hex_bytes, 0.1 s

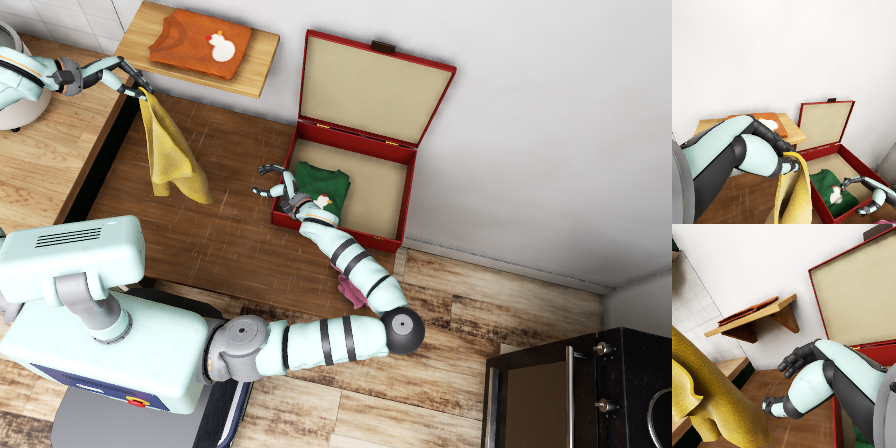R -67 955 504, -91 37 21, 23 0 97, 39, tips 12 14 104, 18 65 105, 3 65 105. L -283 735 565, 76 62 -19, -24 0 -97, 0, tips 13 -32 105, 19 -45 106, 3 -42 105. Base. Camera 2036, 11 92 38, 99 -12 0

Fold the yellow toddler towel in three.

800800800800800800836800800800800800800800800800800800800800800800FFF800800800800800800800800800800800800
